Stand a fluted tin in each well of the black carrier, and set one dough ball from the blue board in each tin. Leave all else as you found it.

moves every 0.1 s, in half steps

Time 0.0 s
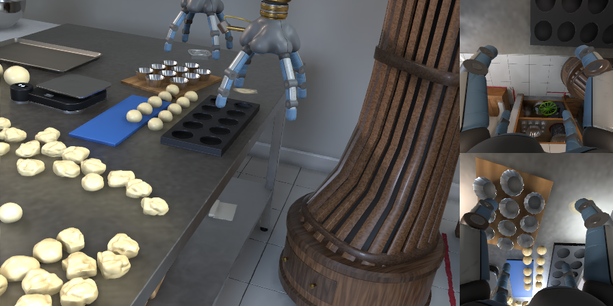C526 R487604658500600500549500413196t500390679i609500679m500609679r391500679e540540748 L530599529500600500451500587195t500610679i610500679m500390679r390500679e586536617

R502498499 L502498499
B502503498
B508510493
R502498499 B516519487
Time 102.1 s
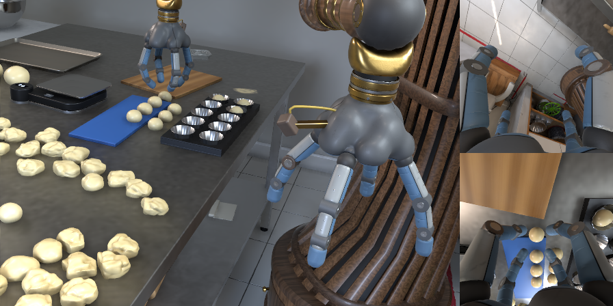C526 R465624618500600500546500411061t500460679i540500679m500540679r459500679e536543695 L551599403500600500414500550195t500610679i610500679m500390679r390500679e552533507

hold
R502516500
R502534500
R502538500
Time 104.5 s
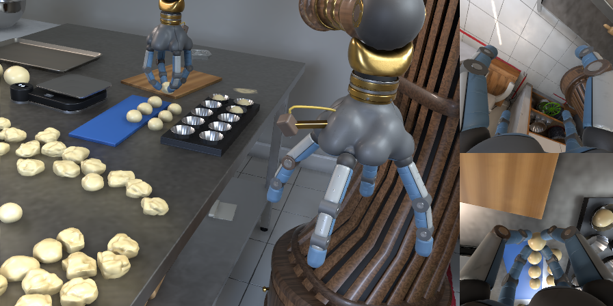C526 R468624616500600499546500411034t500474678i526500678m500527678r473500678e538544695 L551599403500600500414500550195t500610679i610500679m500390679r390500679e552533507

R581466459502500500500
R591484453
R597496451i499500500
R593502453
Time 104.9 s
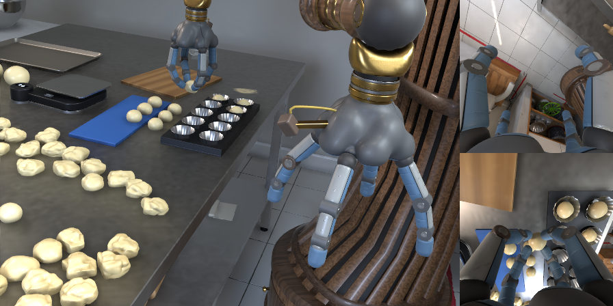C526 R487619607499600500545501411033t500474678i526500678m500527678r473500678e545549694 L551599403500600500414500550195t500610679i610500679m500390679r390500679e552533507

R579510461
R558518473
R534530486
R512536496
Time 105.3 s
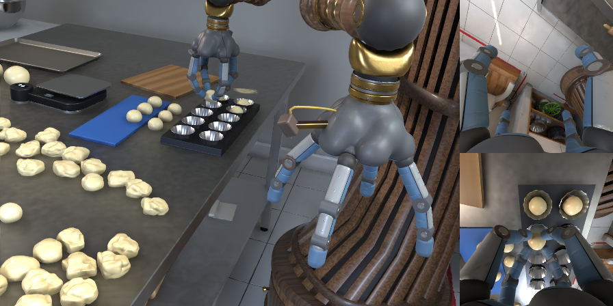C526 R500624600499600501545501411033t500474678i526500678m500527678r473500678e550554692 L551599403500600500414500550195t500610679i610500679m500390679r390500679e552533507

R502522500
R500506502
hold
R502498502
Rr501500500
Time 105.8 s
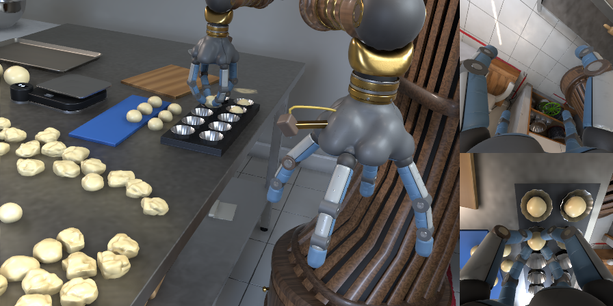C526 R500627600500600500546501411033t500474678i526500678m500527678r473500678e551554691 L551599403500600500414500550195t500610679i610500679m500390679r390500679e552533507

Rt500497500i503500500m500503500r497500500
R502496502t500490501i510500501m500509501r491500501
R502494502t500486501i514500501m500513501r487500501
R500490502i512500501m500511501r489500501
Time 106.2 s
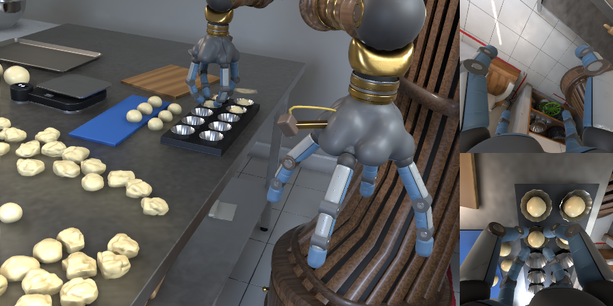C526 R500626600500600500546501411054t500463679i536500679m500536679r464500679e551554691 L551599403500600500414500550195t500610679i610500679m500390679r390500679e552533507

R496476502i507500500
R488464502r497500500
R458472501
R426488501
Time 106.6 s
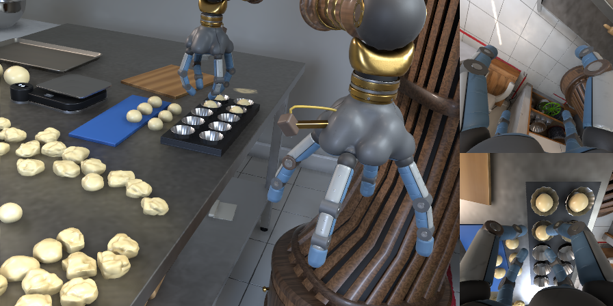C526 R493620600500600501546501411061t500460679i540500679m500541679r460500679e547552691 L551599403500600500414500550195t500610679i610500679m500390679r390500679e552533507

R404500503
R396506505
R396508505e436462471
R400508505e438462469
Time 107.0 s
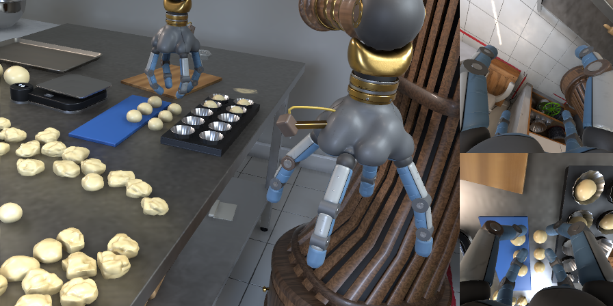C526 R470622600501600501546500411061t500460679i540500679m500541679r460500679e534545684 L551599403500600500414500550195t500610679i610500679m500390679r390500679e552533507

R420506503e454470471
R446504503e470478478
R474502504
hold
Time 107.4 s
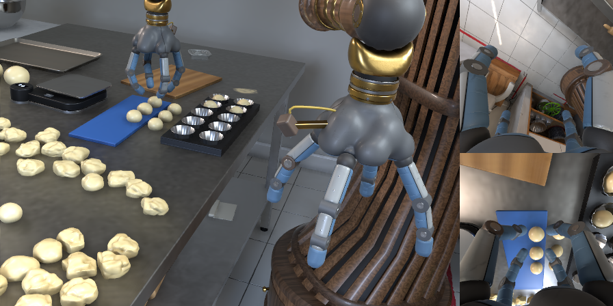C526 R460623600500600501546500411061t500460679i540500679m500541679r460500679e526540680 L551599403500600500414500550195t500610679i610500679m500390679r390500679e552533507

hold
hold
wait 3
R502500502
hold
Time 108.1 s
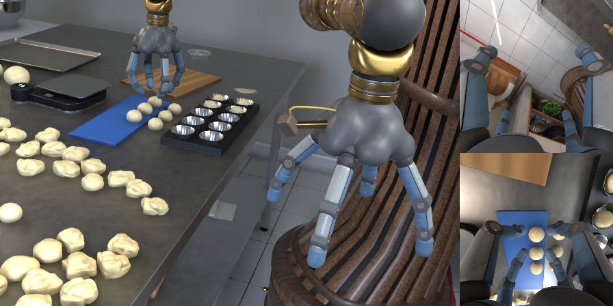C526 R460623600500600500546501411061t500460679i540500679m500541679r460500679e527540680 L551599403500600500414500550195t500610679i610500679m500390679r390500679e552533507

hold
hold
R502518502t500506500i494500500m500494500r505500500
R502538502t500511500i489500500m500488500r511500500
R502538500t500512500i488500500m500487500r512500500
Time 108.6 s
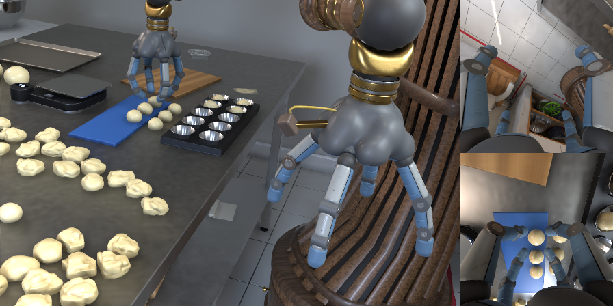C526 R460628600500600500546500411051t500465679i536500679m500536679r464500679e528542679 L551599403500600500414500550195t500610679i610500679m500390679r390500679e552533507

R500528500t500502499i497500499m500496498r503500499
R502514500t500502499i496500498m500496498r504500498
Rt500501500i499500500m500499500r501500500
R502498502t500503500i497500500m500497500r503500500
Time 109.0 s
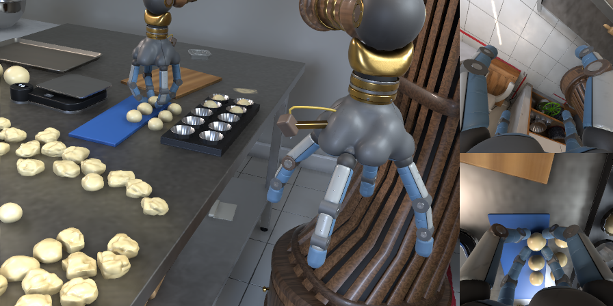C526 R460632600500600500546500411039t500471678i529500678m500529678r470500678e528542677 L551599403500600500414500550195t500610679i610500679m500390679r390500679e552533507

hold
Rm500497499
R502500502
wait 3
R502494502
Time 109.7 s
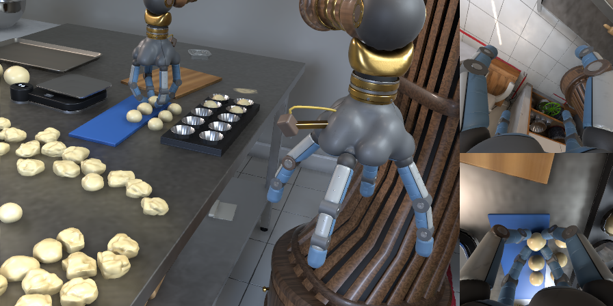C526 R460632600500600500546501411036t500472678i528500678m500527678r472500678e528542677 L551599403500600500414500550195t500610679i610500679m500390679r390500679e552533507

R502476502
R508458500
R528450490
R554452479
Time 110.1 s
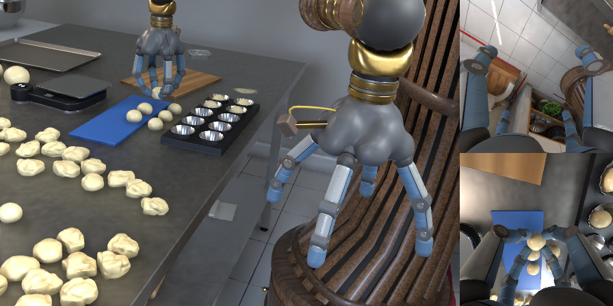C526 R464623598499600500545501411035t500472678i528500678m500527678r472500678e529542680 L551599403500600500414500550195t500610679i610500679m500390679r390500679e552533507

R576466467e516514504
R589482463e520520500
R593494461500500498500e526524492
R593498461e528526488
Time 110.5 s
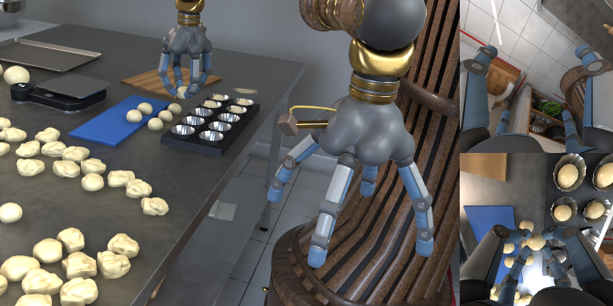C526 R483619590499600500545500411035t500472678i528500678m500527678r472500678e535547681 L551599403500600500414500550195t500610679i610500679m500390679r390500679e552533507

R595500461e528524486
R595500461
R593502461
R589506463
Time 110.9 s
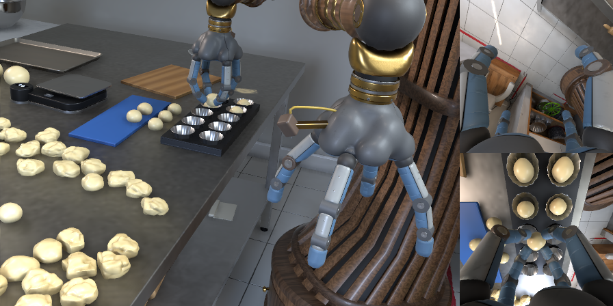C526 R504620581499600500545500411035t500472678i528500678m500527678r472500678e542553678 L551599403500600500414500550195t500610679i610500679m500390679r390500679e552533507

R572510471
R550516481
R528528490
R510534498
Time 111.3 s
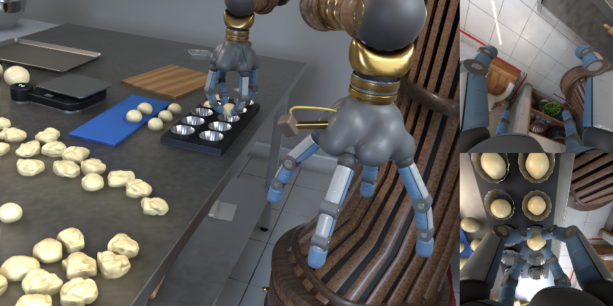C526 R513625577500600500545500411035t500472678i528500678m500527678r472500678e547557675 L551599403500600500414500550195t500610679i610500679m500390679r390500679e552533507

R502522502r501500500
hold
hold
Rt500501500i499500500
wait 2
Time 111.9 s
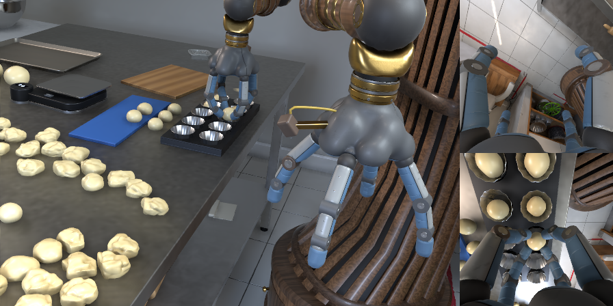C526 R513627577500600500545500411035t500472678i528500678m500526678r472500678e547557675 L551599403500600500414500550195t500610679i610500679m500390679r390500679e552533507

hold
R500496502t500497500i503500500m500503500r498500500
R500494502t500494500i506500500m500507500r494500500
R502490504t500493500i507500500m500508501r494500500
R500478504
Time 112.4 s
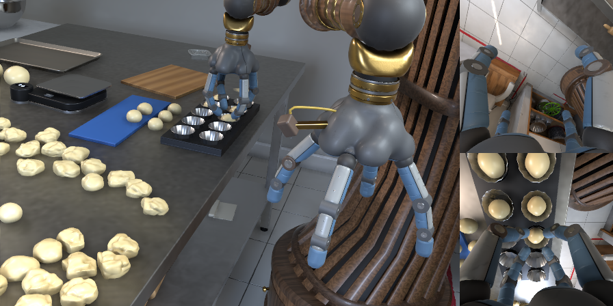C526 R513625577500600500546500411047t500466678i533500678m500533678r467500678e547557675 L551599403500600500414500550195t500610679i610500679m500390679r390500679e552533507

R494468506
R474474516
R452486525
R431498537
